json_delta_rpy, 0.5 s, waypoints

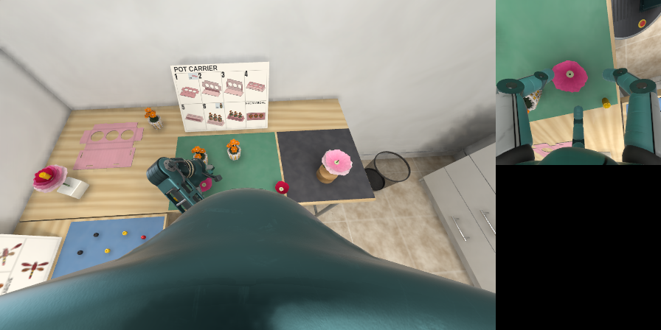R 369 190 76, 3 3 -100, -70 71 0, 86, tips 0 -51 152, 44 26 153, -44 25 152. Base. Camera 93 0 778, 45 0 -89, -1 -100 0

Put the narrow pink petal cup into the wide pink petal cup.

{"arm": {"position": {"x": -0.1, "y": 5.0, "z": -5.1}, "rotation": {"roll": -2.1, "pitch": 1.4, "yaw": 0.7}, "thumb": {"thumb_x": 0.0, "thumb_y": -0.1, "thumb_z": 0.0}, "index": {"index_x": -0.3, "index_y": -0.3, "index_z": -0.3}, "middle": {"middle_x": -0.1, "middle_y": 0.5, "middle_z": 0.0}}, "base": {"forward": -0.2, "left": 0.0, "turn_left": 0.0}}
